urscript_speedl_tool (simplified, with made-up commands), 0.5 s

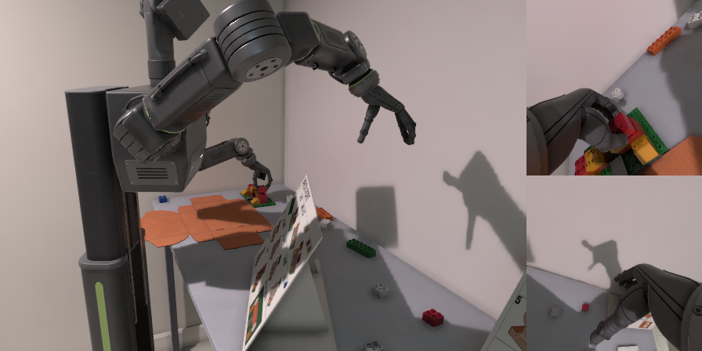R 261 161 858, 0 100 0, 100 0 -3, 81, tips 13 -10 103, 18 89 104, 3 90 105, -11 90 102, -24 88 86. L -7 496 1584, -1 100 0, -93 -1 -35, 27, tips 12 -18 104, 20 -57 105, 5 -58 105, -8 -35 47, -18 -35 43. Base. Camera 570, 0 27 96, 100 0 0

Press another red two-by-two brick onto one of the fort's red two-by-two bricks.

right: speedl(in_tool([0.000, 0.000, 0.000, 0.00, 0.00, 0.00]), a=5)
right: rq_move(0)
right: set_thumb([0.000, 0.000, 0.000])
right: set_index([0.000, 0.000, 0.000])
right: set_middle([0.000, 0.000, 0.000])
right: set_ring([0.000, 0.000, 0.000])
right: set_little([0.000, 0.000, 0.000])
left: speedl(in_tool([0.001, 0.001, 0.011, 0.00, 0.00, 0.00]), a=5)
left: rq_move(216)
left: set_thumb([0.000, 0.000, 0.000])
left: set_index([0.000, 0.000, 0.000])
left: set_middle([0.000, 0.000, 0.000])
left: set_ring([0.000, 0.000, 0.000])
left: set_little([0.000, 0.000, 0.000])
set_base([0.000, 0.000, 0.000])
